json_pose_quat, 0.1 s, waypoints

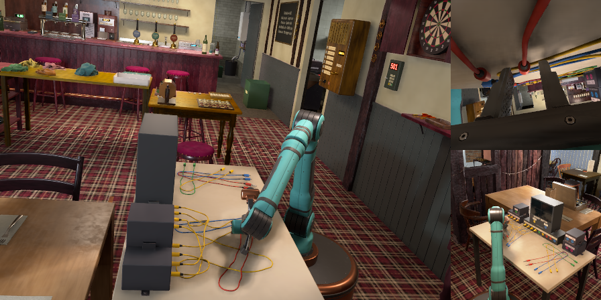R 526 337 18, -12 -80 -58, 99 -15 0, 31. Camera 1056 1527 767, -32 -89 -32, -95 30 12
{"arm": {"position": [0.526, 0.337, 0.018], "rotation": [0.298, 0.674, 0.580, -0.347], "gripper": 0.031}}

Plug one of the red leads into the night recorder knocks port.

{"arm": {"position": [0.527, 0.337, 0.019], "gripper": 0.000}}
